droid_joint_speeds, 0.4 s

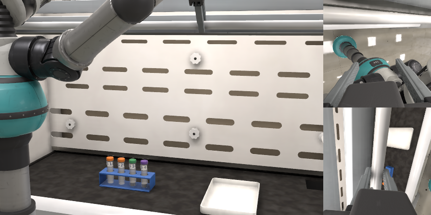R joints 49 129 -25 94 -52 77 -103, 275 -494 677, 64 0 -77, -77 0 -64, 25. L joints 152 63 -90 115 -23 93 -104, 181 112 701, 0 -52 -85, 5 -85 52, 80. Torso joints 460. Camera -904 -717 661, 94 28 -19, 28 -96 0

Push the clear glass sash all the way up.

[-0.13, 0.01, 0.17, -0.15, 0.05, 0.09, -0.02, 0.99, 0.00, 0.00, 0.00, 0.00, 0.00, 0.00, 0.00, 0.00, 0.000]
